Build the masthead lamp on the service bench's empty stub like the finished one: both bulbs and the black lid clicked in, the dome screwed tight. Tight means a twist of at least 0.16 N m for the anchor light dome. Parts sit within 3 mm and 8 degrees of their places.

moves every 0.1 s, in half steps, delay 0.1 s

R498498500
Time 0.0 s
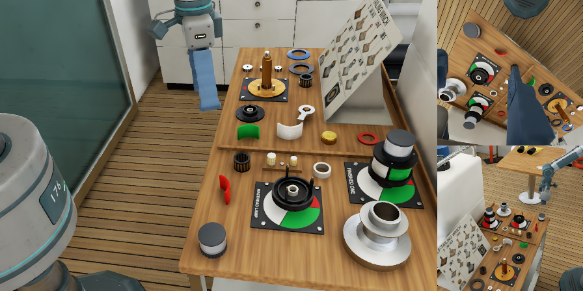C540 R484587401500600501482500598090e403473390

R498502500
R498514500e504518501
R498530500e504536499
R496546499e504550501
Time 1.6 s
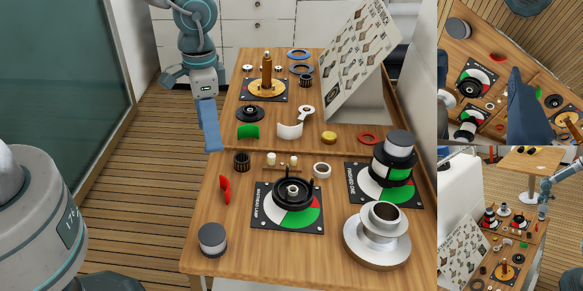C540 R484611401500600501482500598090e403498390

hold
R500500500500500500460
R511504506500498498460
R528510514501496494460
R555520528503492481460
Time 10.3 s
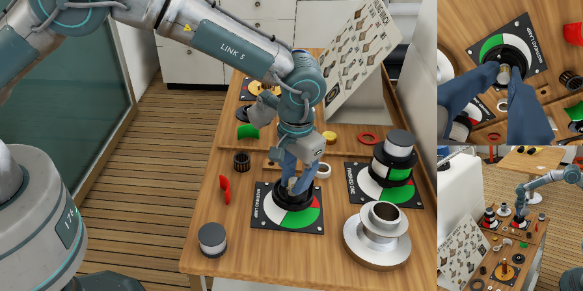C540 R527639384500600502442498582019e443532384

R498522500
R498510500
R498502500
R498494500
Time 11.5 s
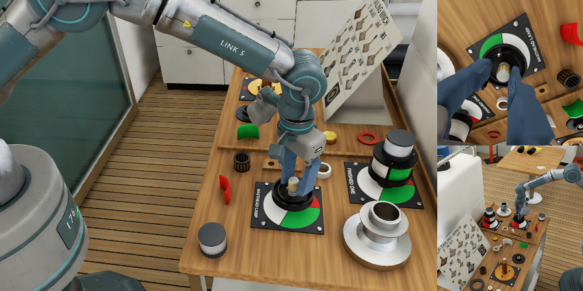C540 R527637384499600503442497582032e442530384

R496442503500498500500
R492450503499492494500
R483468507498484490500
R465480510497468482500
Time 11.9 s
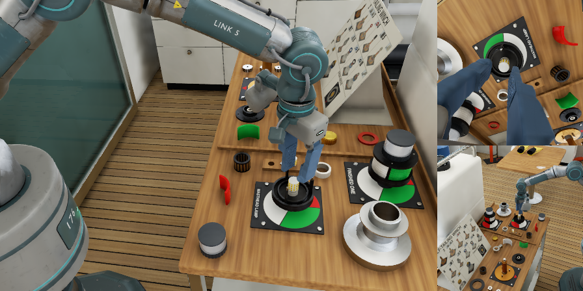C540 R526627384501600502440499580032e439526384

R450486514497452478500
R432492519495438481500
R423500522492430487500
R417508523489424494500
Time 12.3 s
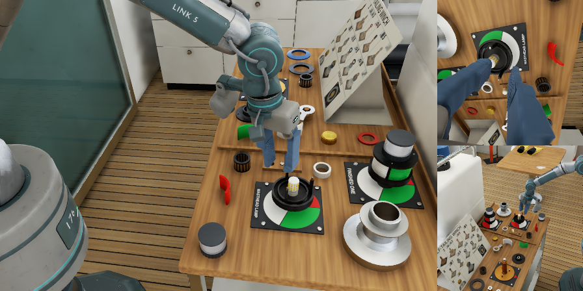C540 R514626387514599502414512549032e424511385

R414516522488422500500
R416526521489426510500
R422536518491432518500
R436546516495444521500
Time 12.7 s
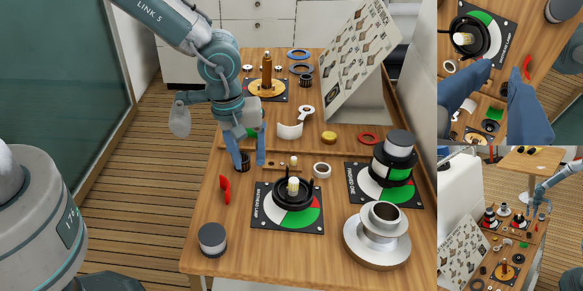C540 R498631391510599501401510499032e418506387

R451552512497458519500
R471546507498478514500
R486532502499490506500
R494514501500498502500
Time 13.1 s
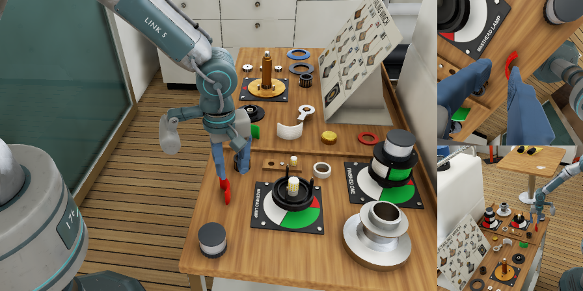C540 R492640393500600500402500479032e421509389

hold
hold
hold
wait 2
R498512498500500500489
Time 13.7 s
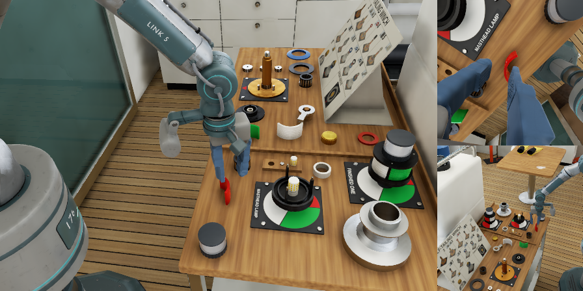C540 R491641393500600500402500479032e423510389

R498526498
R498540498
R500542500
R500538500
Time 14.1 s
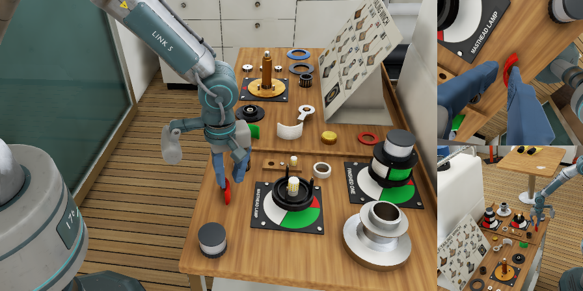C540 R491647393500600500402500479021e425512389

R502526502
hold
hold
hold
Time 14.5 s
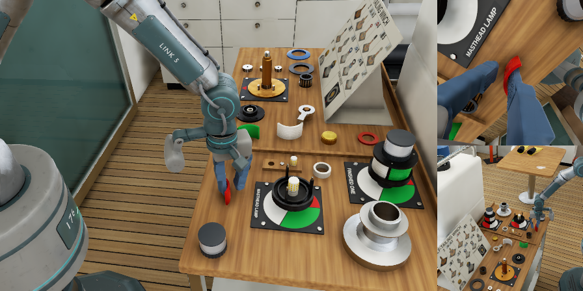C540 R492652393500600500402500479021e429515389

R498498500
hold
hold
R498498500500500500479
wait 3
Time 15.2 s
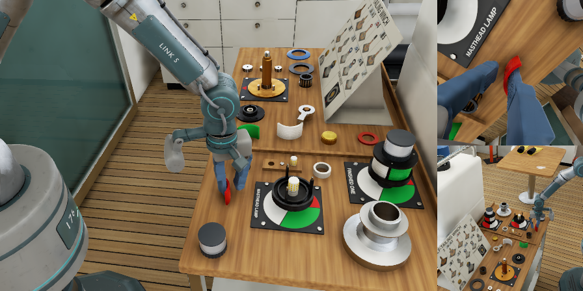C540 R492652393500600500402500479020e429516389

hold
hold
R498494500
R500482500
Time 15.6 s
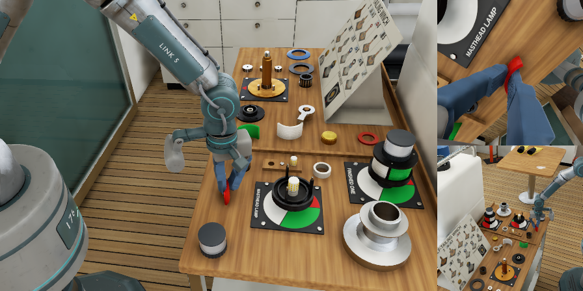C540 R492652393500600500402500479007e429516389

R500464500500500498500
R506434499499498494500
R516410497500494488500
R540394496501486478500
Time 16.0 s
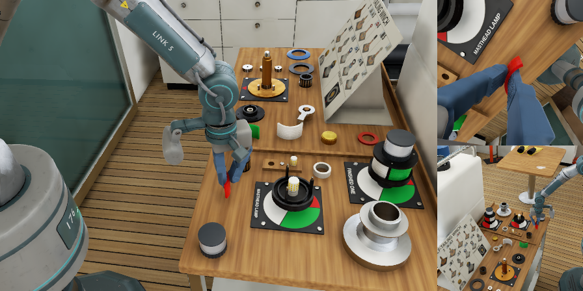C540 R493643393503600500403503478007e425512389

R560394495499480468500
R586404492495472468500
R602420490492464475500
R617446487490458487500
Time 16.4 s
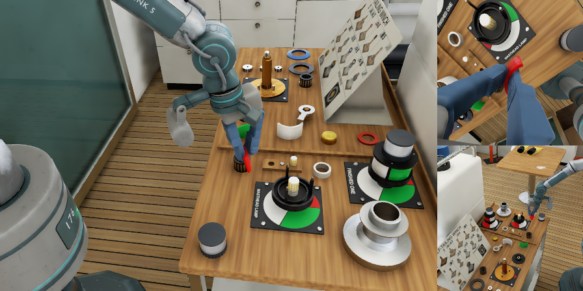C540 R509621391523597501411521459007e416505387

R621468487488456500500
R609490487489460518500
R589506488491466532500
R561522490495474533500
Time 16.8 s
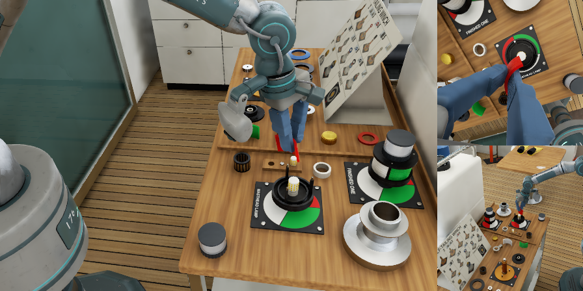C540 R529618389516599499423512437007e428514387

R536534494498482529500
R512548498501492516500
R500558500
R496552501500500500500
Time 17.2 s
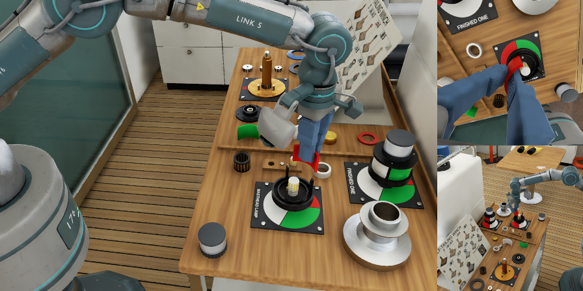C540 R536626388499600499430499429007e444534387

R496534503
R498516502
hold
hold
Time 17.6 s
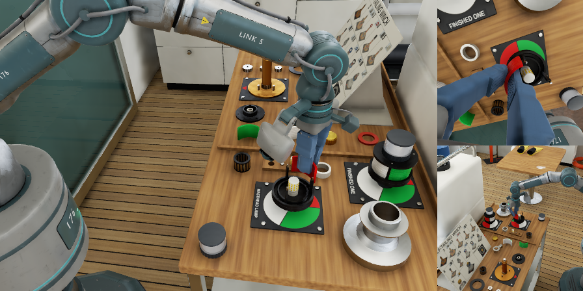C540 R536633388499600499430499429007e446537387

hold
R494504499
R489512496500498500500
R487518496
R491516497500498500500
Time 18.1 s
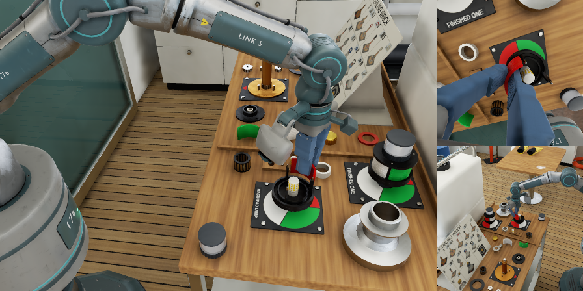C540 R535634388499600499430499428007e446537387

R494514501
R498512500
R498512500
R498510500
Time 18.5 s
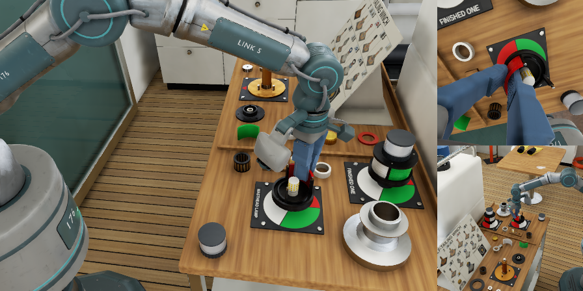C540 R535638388499600499431498428007e447537387

hold
hold
R496498501500500500515
hold
hold
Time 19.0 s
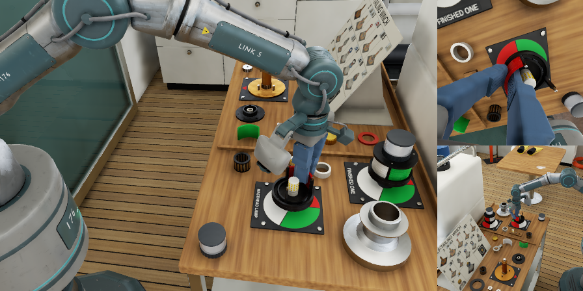C540 R535639387499600499431499428007e447538387

R496494501
R496482501
R498468500
R498448500
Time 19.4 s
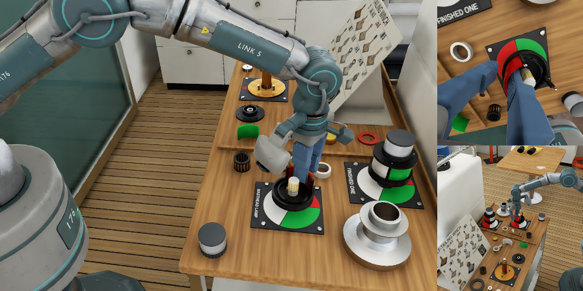C540 R534638387499600499431498428022e447537387

R498438500
R497442507499498494500
R494458515499494484500
R489472532500488472500
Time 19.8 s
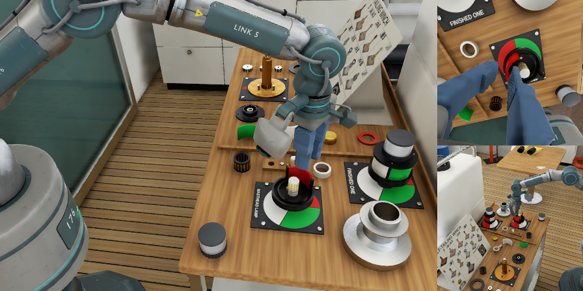C540 R534627388501600499431500427022e442530387

R485476547502484459500
R478480568501478453500
R471484584501472453500
R463490601498466464500
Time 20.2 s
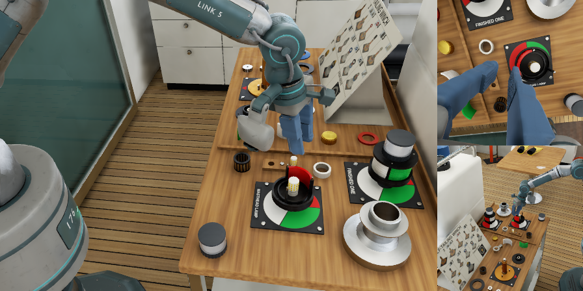C540 R532624396525597501441516421022e431518390

R457496612497462478500
R452506621494458491500
R450514619494458499500
R449522611490460514500
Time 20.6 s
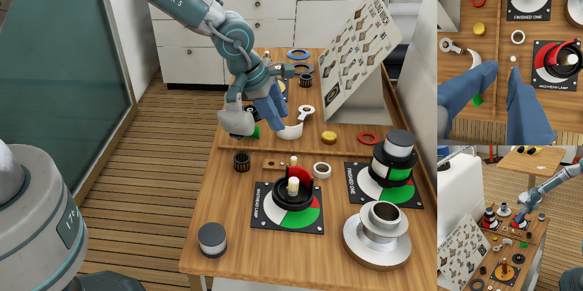C540 R523624421540591508470522407022e420510400

R451528601486464527500
R455538586484468539500
R461544571485474543500
R467546550486480541500
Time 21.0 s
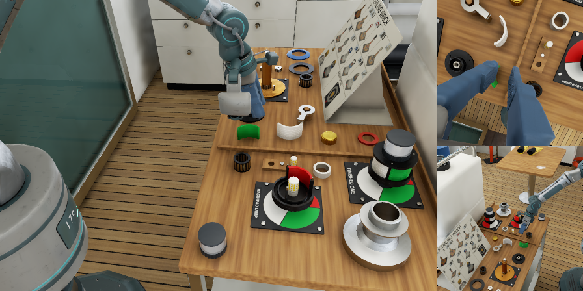C540 R514629438525597507488510401022e423514407

R477546532489486532500
R484538517493492521500
R493528507
R496512501
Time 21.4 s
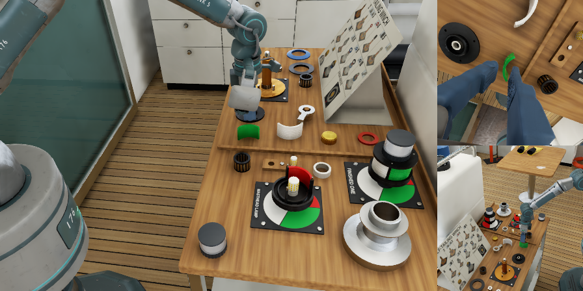C540 R510639446501600500498500400022e432526415

R498502498500500500500
hold
R500498498
hold
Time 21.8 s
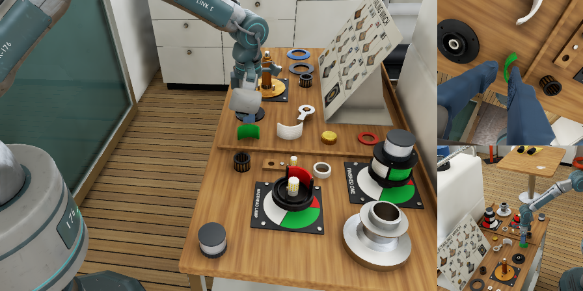C540 R509640447500600500498500400022e433527416

hold
hold
R499496496
hold
hold
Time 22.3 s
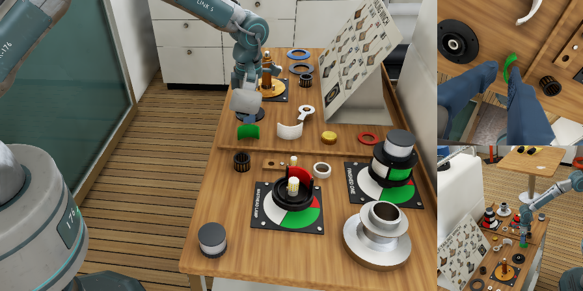C540 R510641447500600500498500400022e433527416

R497498496
hold
hold
R496510499500502500500
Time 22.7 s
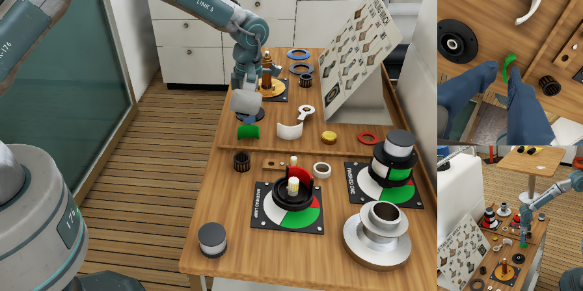C540 R510641446500600500498500400022e433527415

R494524501
R494540501
R498544500
R498540500
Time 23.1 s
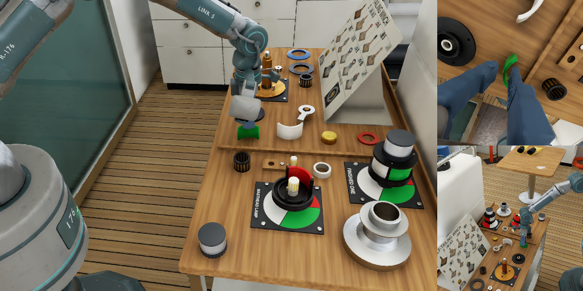C540 R509646447500600499497499400022e435529416

R498526502
hold
hold
hold
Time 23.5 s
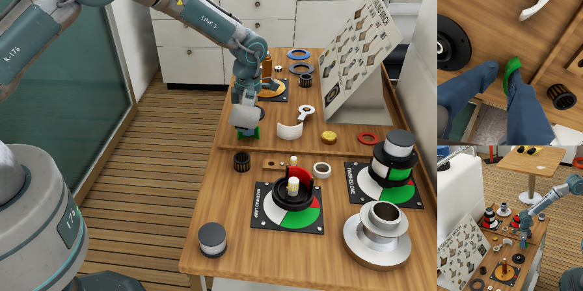C540 R509652447500600499497499400022e436532417

hold
hold
R498498498502500500478
hold
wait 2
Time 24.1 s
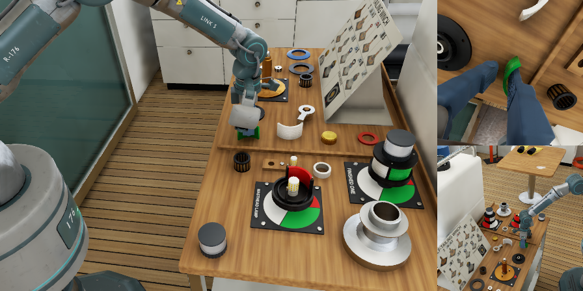C540 R509652447500600500497500400012e436532417

hold
hold
R498490498
R500476498
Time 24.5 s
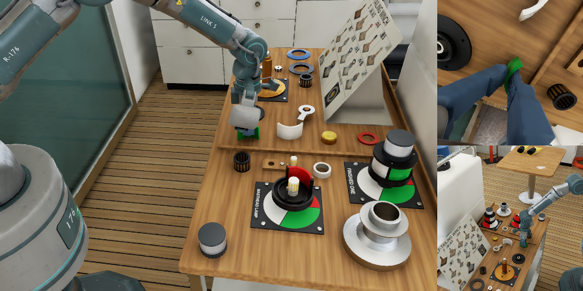C540 R509652447500600500497500400007e436532417

R501450494501508496500
R505424483504518487500
R511410468511532478500
R519414454516546471500
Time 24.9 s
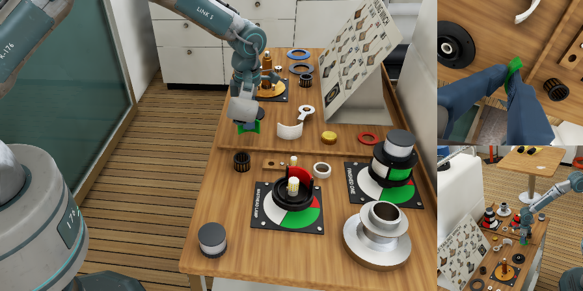C540 R510643446504600501492502400007e433526415

R523428444522558470500
R525442439524564472500
R524452433525566476500
R523458429523568480500
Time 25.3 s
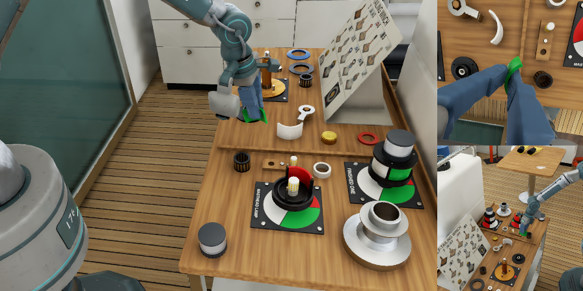C540 R514629436525596509458520411007e423513405

R525464427524572486500
R525468425525574494500
R524474423526574500500
R522478422527574502500
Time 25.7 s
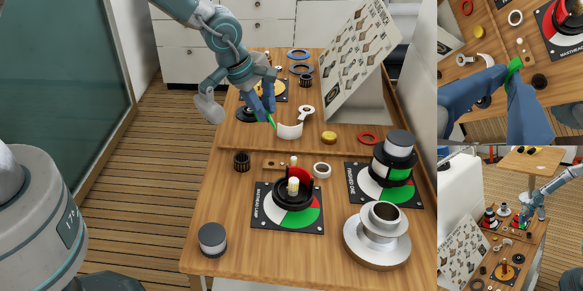C540 R519622422539591510425538446007e418508398

R522482422527574504500
R522484422527574504500
R522488422527574504500
R520492422525574506500
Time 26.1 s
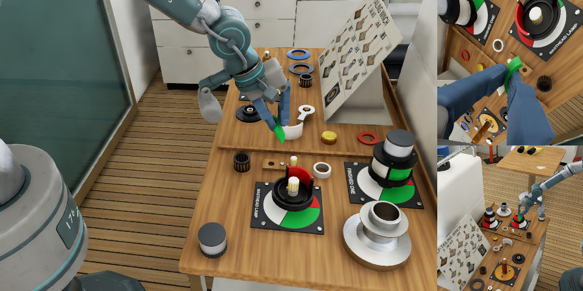C540 R525618404541591506409541504007e419507391

R520494424524574512500
R519498426521572519500
R517502428518570525500
R513506431515568530500
